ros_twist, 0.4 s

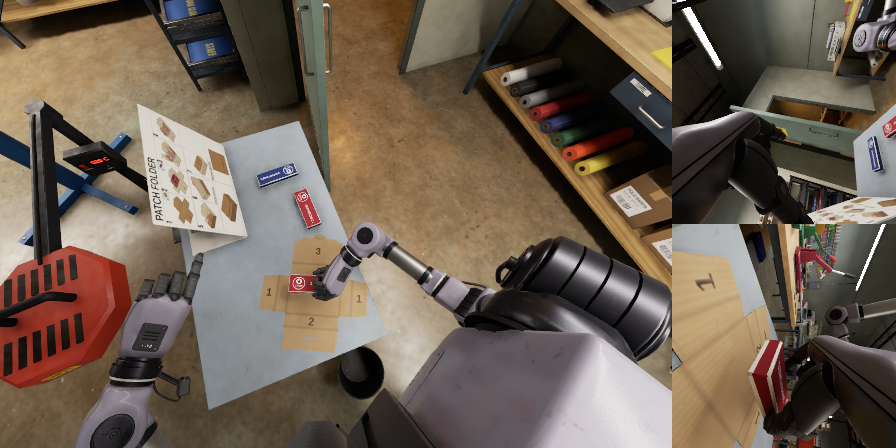R 312 -71 80, 55 55 -62, -65 76 10, 32, tips 15 13 125, 23 73 126, 5 45 63, -12 43 56, -28 40 51. L 468 110 356, 78 -36 -51, 4 84 -54, 71, tips 15 12 123, 26 -105 125, 5 -43 74, -11 -40 66, -27 -37 59. Base. Camera 199 -40 839, 25 -26 -93, -72 -69 0

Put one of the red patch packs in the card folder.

right_twist: {linear: {x: 0.002, y: 0.001, z: -0.023}, angular: {x: 0.00, y: 0.00, z: -0.02}}
right_gripper: {position: 0.017}
right_thumb: {thumb_x: 0.000, thumb_y: 0.000, thumb_z: 0.000}
right_index: {index_x: 0.000, index_y: 0.000, index_z: 0.000}
right_middle: {middle_x: 0.000, middle_y: 0.000, middle_z: 0.000}
right_ring: {ring_x: 0.000, ring_y: 0.000, ring_z: 0.000}
right_little: {little_x: 0.000, little_y: 0.000, little_z: 0.000}
left_twist: {linear: {x: 0.000, y: 0.000, z: 0.000}, angular: {x: 0.00, y: 0.00, z: 0.00}}
left_gripper: {position: 0.072}
left_thumb: {thumb_x: 0.000, thumb_y: 0.000, thumb_z: 0.000}
left_index: {index_x: 0.000, index_y: 0.000, index_z: 0.000}
left_middle: {middle_x: 0.000, middle_y: 0.000, middle_z: 0.000}
left_ring: {ring_x: 0.000, ring_y: 0.000, ring_z: 0.000}
left_little: {little_x: 0.000, little_y: 0.000, little_z: 0.000}
cmd_vel: {linear: {x: 0.001, y: 0.000}, angular: {z: 0.004}}
